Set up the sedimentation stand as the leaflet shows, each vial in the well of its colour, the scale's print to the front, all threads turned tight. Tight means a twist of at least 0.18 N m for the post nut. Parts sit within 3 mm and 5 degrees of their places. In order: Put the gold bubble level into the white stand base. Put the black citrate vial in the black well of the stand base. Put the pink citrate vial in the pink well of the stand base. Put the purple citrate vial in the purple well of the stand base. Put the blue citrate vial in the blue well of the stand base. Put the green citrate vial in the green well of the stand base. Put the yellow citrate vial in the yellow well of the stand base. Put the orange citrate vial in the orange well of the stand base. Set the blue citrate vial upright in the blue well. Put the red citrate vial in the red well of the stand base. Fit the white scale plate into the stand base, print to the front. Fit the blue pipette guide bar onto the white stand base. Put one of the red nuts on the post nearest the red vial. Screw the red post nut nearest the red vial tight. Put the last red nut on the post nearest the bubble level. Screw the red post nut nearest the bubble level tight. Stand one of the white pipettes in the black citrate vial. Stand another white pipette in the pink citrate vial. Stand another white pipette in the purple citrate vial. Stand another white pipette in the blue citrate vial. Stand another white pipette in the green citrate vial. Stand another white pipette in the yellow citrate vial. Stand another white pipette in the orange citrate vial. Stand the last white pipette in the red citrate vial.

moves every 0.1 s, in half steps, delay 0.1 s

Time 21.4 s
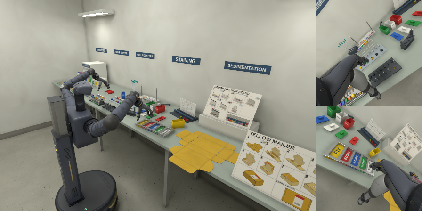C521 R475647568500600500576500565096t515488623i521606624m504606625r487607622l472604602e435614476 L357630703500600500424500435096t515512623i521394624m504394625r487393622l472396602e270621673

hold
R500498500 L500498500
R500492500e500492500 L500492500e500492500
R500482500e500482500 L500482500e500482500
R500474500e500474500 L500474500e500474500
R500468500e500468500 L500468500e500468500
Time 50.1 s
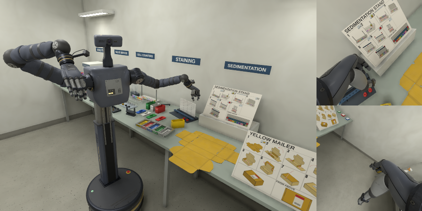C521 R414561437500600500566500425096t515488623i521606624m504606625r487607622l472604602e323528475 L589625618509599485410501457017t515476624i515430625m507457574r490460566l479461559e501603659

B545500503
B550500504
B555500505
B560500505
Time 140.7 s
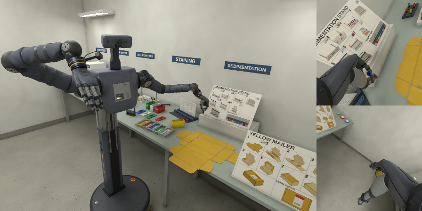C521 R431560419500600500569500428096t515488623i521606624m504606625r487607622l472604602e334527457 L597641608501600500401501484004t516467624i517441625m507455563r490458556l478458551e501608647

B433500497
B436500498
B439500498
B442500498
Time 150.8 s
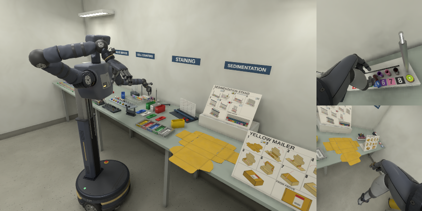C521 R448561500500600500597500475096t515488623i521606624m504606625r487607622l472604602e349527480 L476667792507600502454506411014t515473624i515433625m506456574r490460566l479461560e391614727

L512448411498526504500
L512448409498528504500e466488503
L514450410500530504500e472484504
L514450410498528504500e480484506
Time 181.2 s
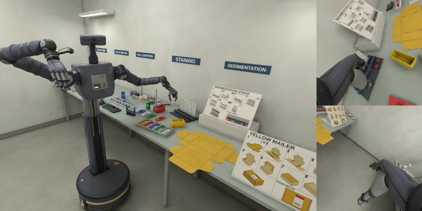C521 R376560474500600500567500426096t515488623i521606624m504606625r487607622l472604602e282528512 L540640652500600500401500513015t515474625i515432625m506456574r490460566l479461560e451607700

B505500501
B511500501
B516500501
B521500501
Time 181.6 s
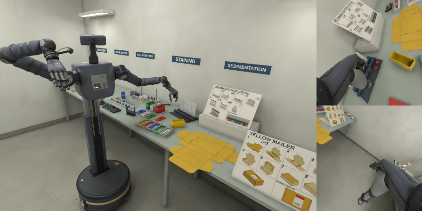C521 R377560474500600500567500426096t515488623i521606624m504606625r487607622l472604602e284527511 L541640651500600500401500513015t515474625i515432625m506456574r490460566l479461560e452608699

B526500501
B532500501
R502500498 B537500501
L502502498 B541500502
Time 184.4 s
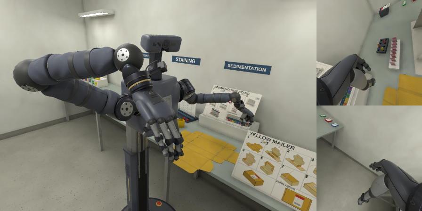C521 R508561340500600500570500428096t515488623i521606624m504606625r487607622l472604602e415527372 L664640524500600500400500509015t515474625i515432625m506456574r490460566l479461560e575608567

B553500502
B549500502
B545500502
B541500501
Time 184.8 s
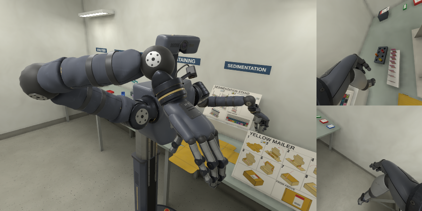C521 R524561324500600500570500429096t515488623i521606624m504606625r487607622l472604602e431527356 L679640509500600500400500508015t515474625i515432625m506456574r490460566l479461560e589608552

B536500501
B531500501
B525500501
B520500501
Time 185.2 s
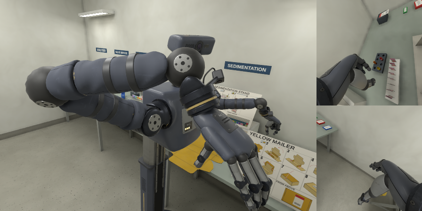C521 R535561313500600500570500429096t515488623i521606624m504606625r487607622l472604602e441527346 L690640499500600500400500508015t515474625i515432625m506456574r490460566l479461560e599608543

B516500500
B511500500
hold
hold
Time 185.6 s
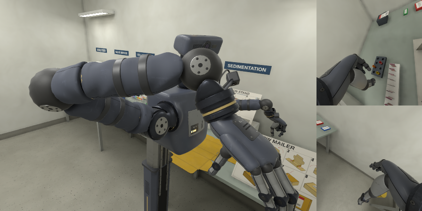C521 R540561309500600500571500429096t515488623i521606624m504606625r487607622l472604602e444527343 L694640495500600500400500508015t515474625i515432625m506456574r490460566l479461560e602608539

hold
hold
hold
hold
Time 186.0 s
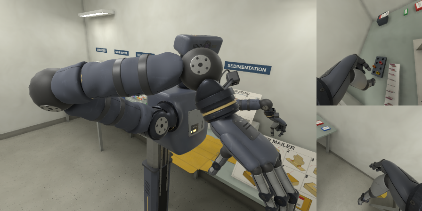C521 R539560310500600500571500429096t515488623i521606624m504606625r487607622l472604602e444527343 L693640496500600500400500508015t515474625i515432625m506456574r490460566l479461560e602608539

hold
hold
hold
L504510502
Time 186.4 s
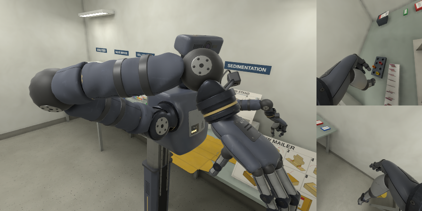C521 R539560310500600500571500429096t515488623i521606624m504606625r487607622l472604602e444527343 L694640496500600500400500508015t515474625i515432625m506456574r490460566l479461560e602608539

L512526499
L520548498500504500500
L526568502500508500500
L533582509500510500500
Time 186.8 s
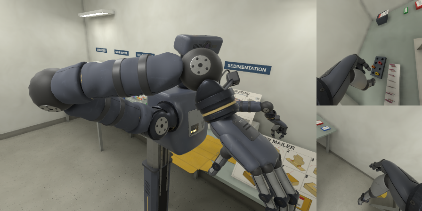C521 R539561310500600500571500429096t515488623i521606624m504606625r487607622l472604602e444527343 L697647495500600500401500510015t515474625i515432625m506456574r490460566l479461560e603609538

L540586519500512500500
L548580526500512500500
L553570530500510498500e537494485
L544554524500506498500
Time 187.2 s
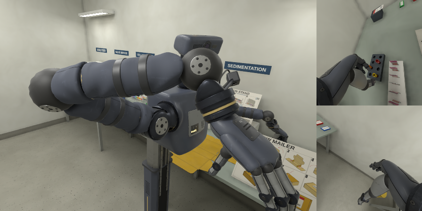C521 R539560310500600500571500429096t515488623i521606624m504606625r487607622l472604602e444527343 L706665500499600500402499518015t515474625i515432625m506456574r490460566l479461560e610609535

L532538517
L517520509
L504508504
hold
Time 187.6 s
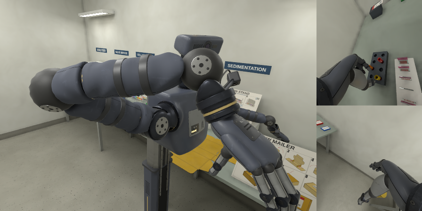C521 R539560310500600500571500429096t515488623i521606624m504606625r487607622l472604602e444527343 L712672503500600500402500520015t515474625i515432625m506456574r490460566l479461560e613609533

hold
hold
hold
hold
L498510498
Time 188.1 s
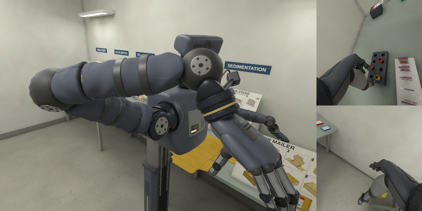C521 R539560310500600500571500429096t515488623i521606624m504606625r487607622l472604602e444527343 L711672503500600500402500520015t515474625i515432625m506456574r490460566l479461560e613610533

L496524496
L496534496
L498536496
L500534498
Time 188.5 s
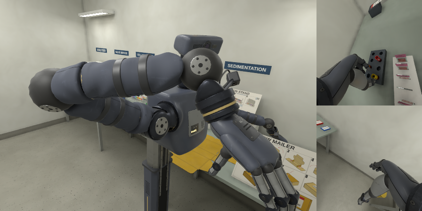C521 R539560310500600500571500429096t515488623i521606624m504606625r487607622l472604602e444527343 L711679502500600500402500520015t515474625i515432625m506456574r490460566l479461560e613612531

L500526498
L500514500
hold
hold
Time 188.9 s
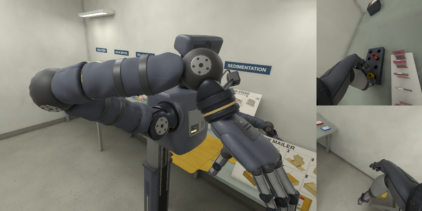C521 R539560310500600500571500429096t515488623i521606624m504606625r487607622l472604602e444527343 L711682502500600500402500520015t515474625i515432625m506456574r490460566l479461560e613614530

Lt500495500i500504500
Lt500494500i500505500
Lt500494500i500505500
Lt500495500i500505500
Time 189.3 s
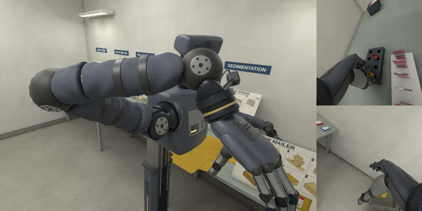C521 R539560310500600500571500429096t515488623i521606624m504606625r487607622l472604602e444527343 L711682502500600500402500520009t515470625i515437625m506456574r490460566l479461560e613614530

Lt500500499i500505500
Li501505500
Li501506500
Lt500497499i500502499
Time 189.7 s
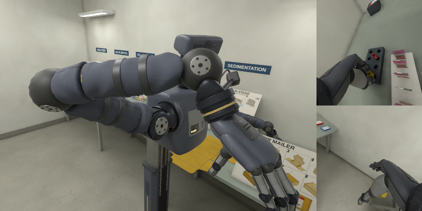C521 R539560310500600500571500429096t515488623i521606624m504606625r487607622l472604602e444527343 L711682502500600500402500520007t515470624i516442626m506456574r490460566l479461560e613614530

Lt501492499i501505498m500500499r500500499l500499499
Lt501487497i501508496m500500497r500500497l501500497
Lt502487497i502510497l501500497
Lt501488497m500500497r500500497l501500497
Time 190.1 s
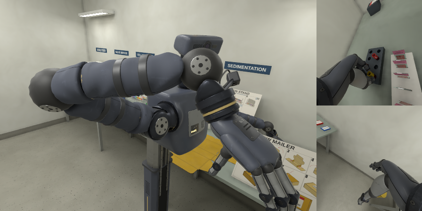C521 R539560310500600500571500429096t515488623i521606624m504606625r487607622l472604602e444527343 L711682502500600500402500520004t515468624i516442625m506456572r490460563l479461557e613614530

Li502511497m500500497r500500497l501500497
Li501511496m500500497
L500496500m500500497r500500497l500500498
L500484500
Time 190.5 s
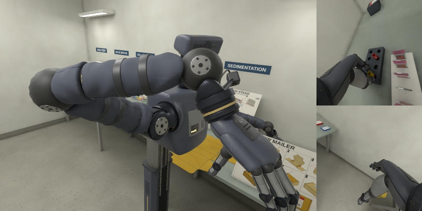C521 R539560310500600500571500429096t515488623i521606624m504606625r487607622l472604602e444527343 L711682502500600500402500520004t515468624i516443625m506456568r490460560l479461554e613614530

L500472500m500500497r500499497l500500498
L500462500
L498456502m500500497l500499498
L493452507498496500500
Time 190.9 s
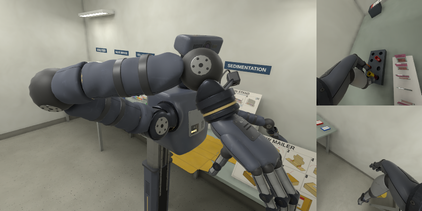C521 R539560310500600500571500429096t515488623i521606624m504606625r487607622l472604602e444527343 L711675502500600500402500520004t515468624i516443625m506455565r490459557l479461552e612611532

L485450513500494500500t502488496m500499497r500499499l500499499
L476438524500488500500
L466426531500482500500
L461420537500478502500r499499499l500499500
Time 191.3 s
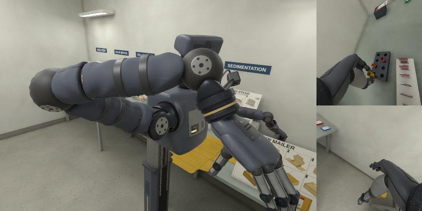C521 R539560310500600500571500429096t515488623i521606624m504606625r487607622l472604602e444527343 L706661507501600500401501511005t515468624i516442625m506454563r490459557l478460551e606608537

L459420540500476502500
L459426540500478500500
L463436539500482500500
L472454530500488502500e477490512
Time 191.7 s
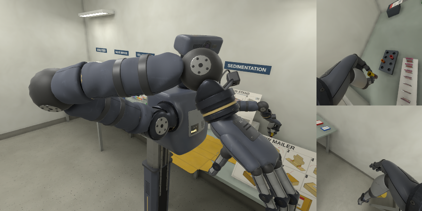C521 R539561310500600500571500429096t515488623i521606624m504606625r487607622l472604602e444527343 L697645516501600500400501495005t515468624i516442625m506454562r490458556l478459551e597608541

L482470520500494502500
L491486511
hold
hold
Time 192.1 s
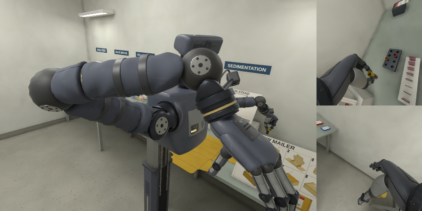C521 R539561310500600500571500429096t515488623i521606624m504606625r487607622l472604602e444527343 L695641518500600500400500493005t515468624i516442625m506454562r490458556l478459551e595607542

hold
hold
B497500500
B493500500
L498500500 B487500500
